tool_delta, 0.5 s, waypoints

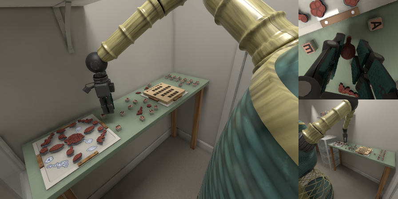R -235 372 570, -2 100 -1, -15 0 99, 23. Base. Camera 453, -4 51 86, 100 8 0

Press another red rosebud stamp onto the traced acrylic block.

R563404508499502539477 B500500500
